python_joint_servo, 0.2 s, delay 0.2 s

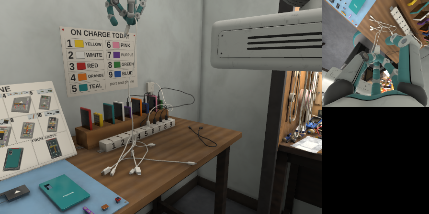R joints -20 2 117 0 61 120, 461 146 456, 0 0 -100, -17 -99 0, 1, tips 0 3 140, 48 -16 147, 6 9 146, -4 12 147, -10 -1 147. Torso joints 851. Base. Camera -31 560 354, 65 -72 -23, -74 -67 -1
arm.servo_j([-0.347, 0.036, 2.038, -0.001, 1.064, 2.089])
arm.gripper.move(0.001)
arm.move_thumb(0.000, 0.003, 0.140)
arm.move_index(0.048, -0.016, 0.147)
arm.move_middle(0.006, 0.009, 0.146)
arm.move_ring(-0.004, 0.012, 0.147)
arm.move_little(-0.010, -0.001, 0.147)
torso.move(0.851)
base.move(0.000, 0.000, 0.000)

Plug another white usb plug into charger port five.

arm.gripper.move(0.002)
arm.move_thumb(0.000, 0.017, 0.127)
arm.move_middle(-0.004, -0.005, 0.136)
arm.move_ring(0.001, -0.004, 0.138)
arm.move_little(0.004, 0.001, 0.139)
